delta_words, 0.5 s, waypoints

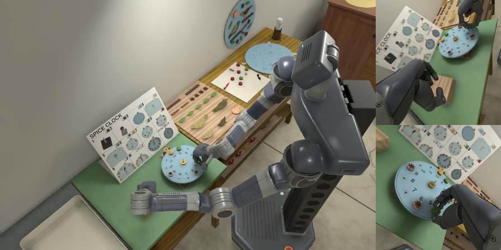R -14 1218 754, 0 100 1, -78 -1 62, 16, tips 15 30 124, 24 61 125, 6 63 125, -10 43 56, -22 42 51. L -216 1140 539, 0 100 0, 6 0 -100, 9, tips 17 -30 106, 18 -64 108, 7 -44 74, -10 -40 66, -21 -39 60. Base. Camera 1296, -5 77 63, 100 7 0

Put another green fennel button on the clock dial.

R left 1 down 1 near 4 tipnear 1 close 15t501514496i499493498m500493497r500500500l501499501 L away 1 tipaway 0 open 1t500501500i500499500m500500500r500500500l500500499 B500500500
